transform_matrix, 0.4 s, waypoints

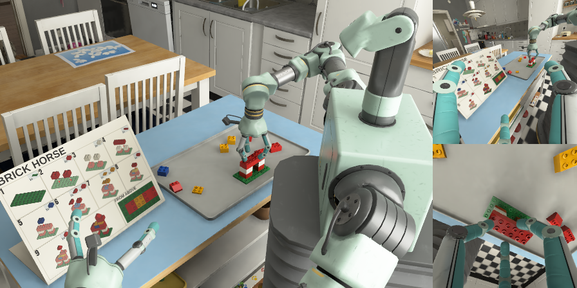R 295 -416 910, 0 0 -100, -56 -83 0, 46, tips 0 -30 146, 28 16 146, -27 16 146. L 486 232 1116, 11 -98 -14, -91 -16 38, 142, tips 0 82 147, 71 -41 147, -71 -41 147. Base. Camera 203 729 1676, 15 -83 -54, -98 -19 1
right matrix: 0.825 -0.565 0.001 0.295 -0.565 -0.825 0.001 -0.416 0.000 -0.001 -1.000 0.910; gripper: 0.046; thumb: 0.000 -0.030 0.146; index: 0.028 0.016 0.146; middle: -0.027 0.016 0.146
left matrix: 0.400 -0.909 0.114 0.486 -0.082 -0.159 -0.984 0.232 0.913 0.384 -0.138 1.116; gripper: 0.142; thumb: 0.000 0.082 0.147; index: 0.071 -0.041 0.147; middle: -0.071 -0.041 0.147
base: 0.000 0.000 0.000

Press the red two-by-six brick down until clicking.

right matrix: 0.827 -0.562 -0.004 0.271 -0.562 -0.827 0.001 -0.451 -0.003 0.002 -1.000 0.905; gripper: 0.047; thumb: 0.000 -0.031 0.146; index: 0.027 0.016 0.146; middle: -0.027 0.016 0.147
left matrix: 0.399 -0.910 0.114 0.486 -0.082 -0.159 -0.984 0.233 0.913 0.384 -0.138 1.116
